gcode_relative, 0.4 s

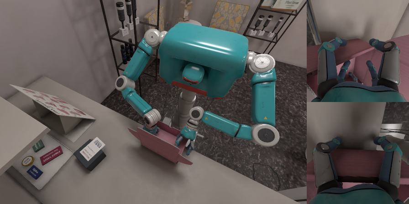R 403 -128 869, 1 -10 -99, -70 71 -8, 96, tips 0 -54 123, 54 0 123, 0 55 123, -55 0 123. L 419 91 928, 66 0 -75, 48 77 42, 68, tips 0 43 123, 42 0 123, 0 -38 123, -42 0 123. Base. Camera 745 63 1696, -56 -27 -79, -44 90 1

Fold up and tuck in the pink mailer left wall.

T1 G91 G1 X0.0 Y0.0 Z0.0 A0.0 B0.0 C0.0 S106.8
T2 G91 G1 X3.9 Y0.7 Z-7.8 A2.2 B1.2 C-3.0 S36.6
T2 M100 (thumb) 0.0 -13.6 0.1
T2 M100 (index) -14.5 0.0 0.1
T2 M100 (middle) 0.0 12.1 0.1
T2 M100 (ring) 13.9 0.0 0.1
